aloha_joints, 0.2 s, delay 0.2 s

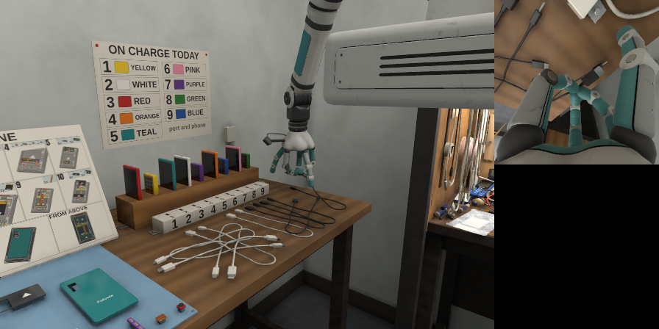R joints 33 63 85 -5 29 72, 553 -335 69, 3 -6 -100, -20 -98 6, 0, tips 0 -8 134, 89 -29 145, 4 5 135, -6 4 134, -90 -29 145. Torso joints 851. Base. Camera -31 560 354, 65 -72 -23, -74 -67 -1
[0.583, 1.099, 1.484, -0.079, 0.498, 1.258, 0.00, 0.000, -0.008, 0.134, 0.089, -0.029, 0.145, 0.004, 0.005, 0.135, -0.006, 0.004, 0.134, -0.090, -0.029, 0.145, 0.851, 0.000, 0.000, 0.000]

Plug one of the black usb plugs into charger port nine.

[0.582, 1.100, 1.484, -0.080, 0.498, 1.258, 0.04, 0.000, 0.010, 0.116, 0.089, -0.029, 0.145, -0.007, -0.009, 0.119, 0.007, -0.009, 0.119, -0.090, -0.030, 0.145, 0.851, 0.000, 0.000, 0.000]
